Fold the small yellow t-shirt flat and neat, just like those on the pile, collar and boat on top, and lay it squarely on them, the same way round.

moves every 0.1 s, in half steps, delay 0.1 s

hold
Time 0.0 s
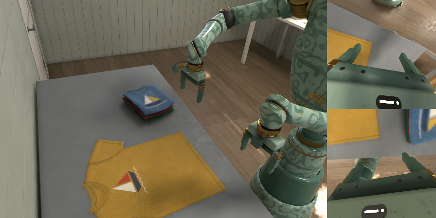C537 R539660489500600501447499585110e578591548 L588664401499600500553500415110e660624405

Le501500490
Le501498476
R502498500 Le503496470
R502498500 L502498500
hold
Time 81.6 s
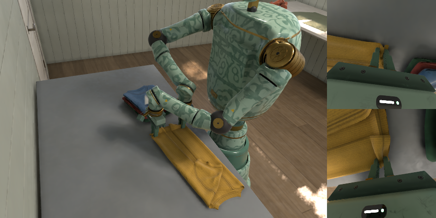C537 R533710493500600501453500588011e500620547 L500709476499600500452499588011e563656440

R504506496500500500495 L505508491498500498495
R505504493500500498495 L505508493498500498495
R505504493 L505506493
hold
hold
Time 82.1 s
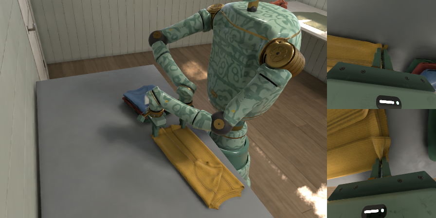C537 R534710492500600501453500588006e500621546 L501709475499600500453500588005e564657439

L504508496500500500490
hold
R502506500498500500490
hold
R502506500500500500500
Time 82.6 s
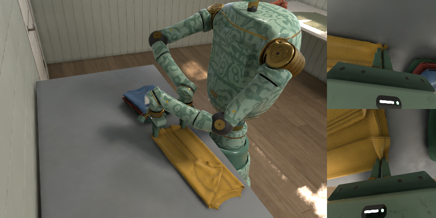C537 R534710492500600500453500588005e500621546 L501709475499600500453499588004e564657438

hold
hold
hold
hold
R500494500 L502496498498500498500
R500482502498500498500 L500484500
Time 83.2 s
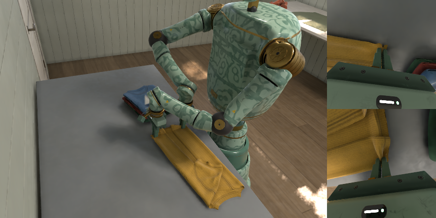C537 R534709492500600500453500588005e500621546 L501708474499600500453499588004e564657438

R498470504498498498500 L498474504498498496500
R497464508496498498500 L497468506496498496500
R495460511496498496500 L497464508494500497500
R493456511496498496500 L495460509494500497500
R493454513496498496500 L493456511493498495500
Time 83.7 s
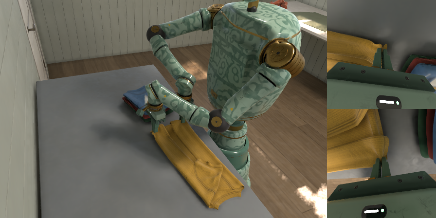C537 R532699494502600496451505587005e496614551 L500700476502600496452505588004e560654440

R494456517494498497500 L492456515493496495500
R490458519491498495500 L492458517491498495500
R488460521491498495500 L490458519491498495500
R487462524493498495500 L488460521491496495500e461456510
R487466528493496495500 L487464524491496495500e456448507
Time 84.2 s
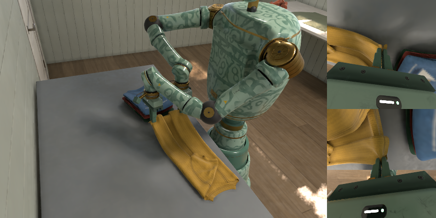C537 R530688499506599489450513586005e493607563 L497689481507599488450513586004e551646445

R485468530493496495500 L485468528493498495500e459448513
R483472532494498497500 L485472530496498496500e464450520
R483476530494498497500 L485474528494496497500e470452523
R487482528496498496500 L487480524e477462527
R488488521498498496500 L490486519496498498500e484474522
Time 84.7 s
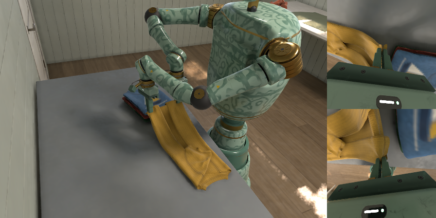C537 R526682506510598483449519584005e493603576 L494682487511598483449520584004e544635449

R492490515498498498500 L493490513e490480515
R497494508 L497494506e495490509
L500496502500500500500e498498502
hold
L500500498
